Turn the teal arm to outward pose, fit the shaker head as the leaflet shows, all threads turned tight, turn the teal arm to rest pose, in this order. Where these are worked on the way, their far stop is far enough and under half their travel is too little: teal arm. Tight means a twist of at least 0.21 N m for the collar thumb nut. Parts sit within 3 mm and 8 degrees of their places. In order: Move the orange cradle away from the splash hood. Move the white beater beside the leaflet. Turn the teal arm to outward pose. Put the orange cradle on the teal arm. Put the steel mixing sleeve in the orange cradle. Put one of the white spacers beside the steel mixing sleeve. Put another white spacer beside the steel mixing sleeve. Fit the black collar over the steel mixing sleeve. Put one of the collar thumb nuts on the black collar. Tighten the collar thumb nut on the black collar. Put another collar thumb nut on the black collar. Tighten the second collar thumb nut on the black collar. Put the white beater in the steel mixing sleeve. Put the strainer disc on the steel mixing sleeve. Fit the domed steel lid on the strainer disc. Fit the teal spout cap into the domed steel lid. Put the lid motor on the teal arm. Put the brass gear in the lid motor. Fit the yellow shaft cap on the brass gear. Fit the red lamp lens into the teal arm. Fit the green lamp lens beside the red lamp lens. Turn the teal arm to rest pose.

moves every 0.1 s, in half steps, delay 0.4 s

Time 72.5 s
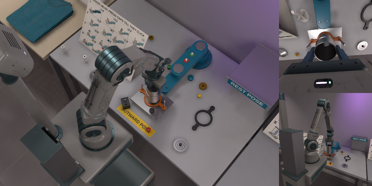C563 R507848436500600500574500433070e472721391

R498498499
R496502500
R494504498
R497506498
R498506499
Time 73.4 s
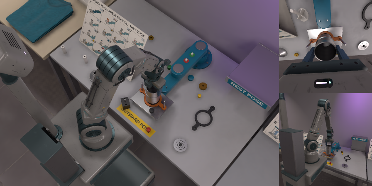C563 R506849436500600501574500433070e473722391

R500508500
R500506500
R500506500
R498508499
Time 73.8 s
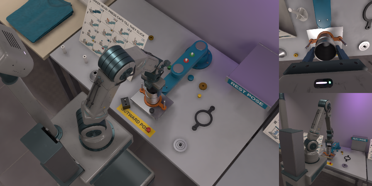C563 R506851436500600500574500433070e474722392

hold
R500500500
hold
hold
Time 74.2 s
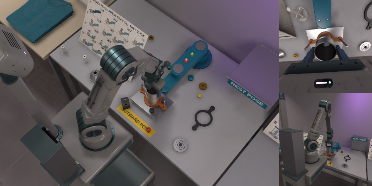C563 R506853436500600501574500433070e476723393

R500500500500500500514
hold
hold
hold
R500492500
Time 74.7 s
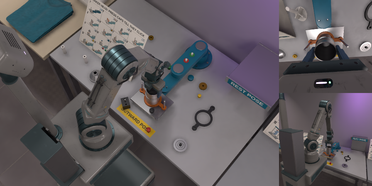C563 R506854436500600500574500433070e476723393

R500478500
R500466500
R500464500
R496462502
R490458508
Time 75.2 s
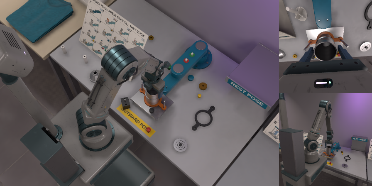C563 R506854436500600500574500433084e476723393

R474462519
R451478535
R432496549499500502460
R421508559499500502460
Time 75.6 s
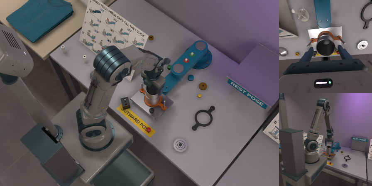C563 R505846436500600500574500433084e469720390

R418512561500500500476
R417512563
R415512562
R417514563
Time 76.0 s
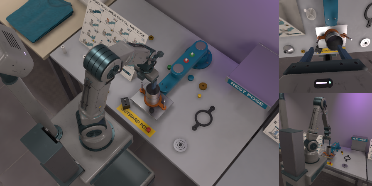C563 R498840441500600500574500433082e462719391

R415514564
R414514563e509518549
R417512563
R418512561
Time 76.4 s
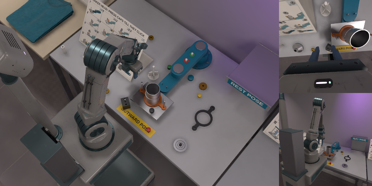C563 R477843456500600500574500433043e462720398

R415512562
R414514563
R417514563
R417512563
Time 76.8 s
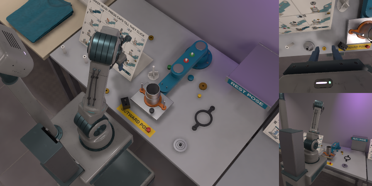C563 R459846469500600500574500432043e463723409

R417512563500500500500
R414514563
R419518559
R426528555e473542561
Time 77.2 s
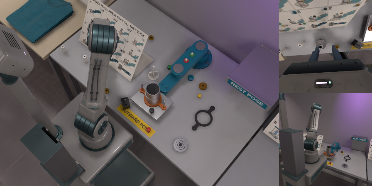C563 R440849482500600500574500432043e459728423

R440540545e476544559
R460554529e480542549
R479554515
R491540506
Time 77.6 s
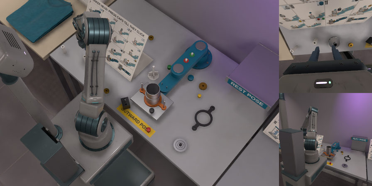C563 R422852495500600499574499432043e452736436

R499524502
R500510500
hold
hold
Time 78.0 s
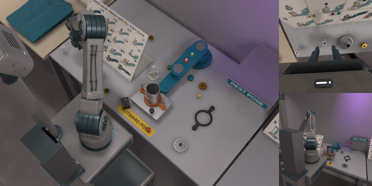C563 R412862502500600499574500432043e448745447

R499516497
R499534497
R498546499
R500550500
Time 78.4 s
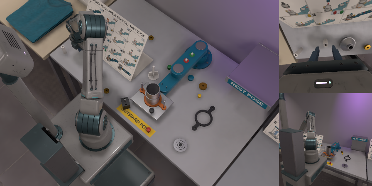C563 R411866502500600500574500432043e447747449

R501542498
R501528498
R500512500
hold
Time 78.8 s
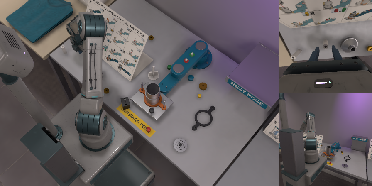C563 R411872502500600500574500432043e446750452

hold
R501500498501500498460
R500500500501500498460
R500500500500500500478
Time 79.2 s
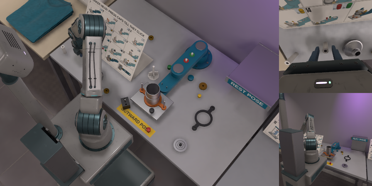C563 R411878502500600500574500432043e445753455

hold
hold
hold
hold
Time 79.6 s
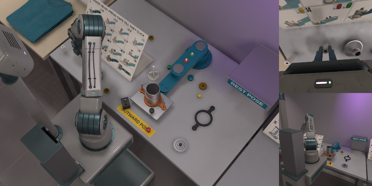C563 R411878502500600500574500432019e444753455

hold
R500488500
R501474498
R510456492500502500500
R521444483500506500500
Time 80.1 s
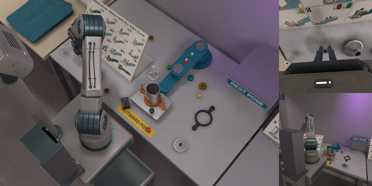C563 R411878502500600500574500432019e444753455

R544444464500510500500e533452452
R570452447500516500500
R582458439499520502500
R585460436499520502500
